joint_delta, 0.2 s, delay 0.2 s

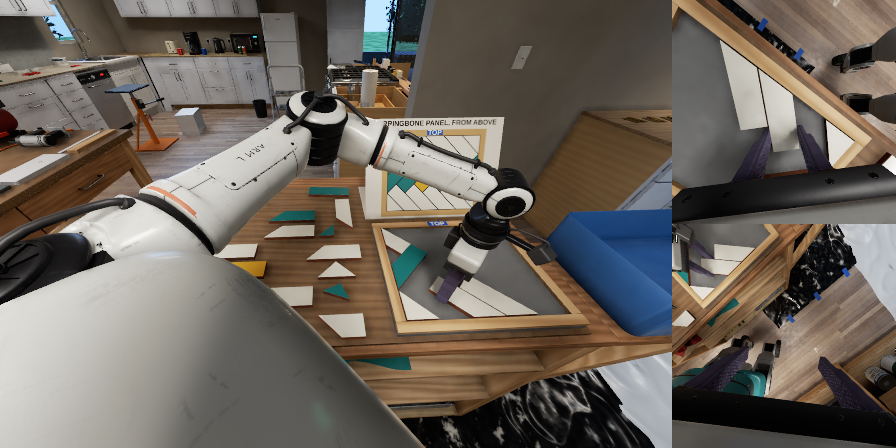R joints -7 138 40 121 -36 85 -131, 299 -222 308, 0 0 -100, 0 -100 0, 128. L joints 97 20 -109 82 99 -75 -27, 510 88 39, 0 0 -100, -100 -6 0, 47. Torso joints 397. Base. Head 46 42. Camera 128 60 493, 52 53 -67, 72 -70 0

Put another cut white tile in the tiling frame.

L499500499500500501500515 B500500500
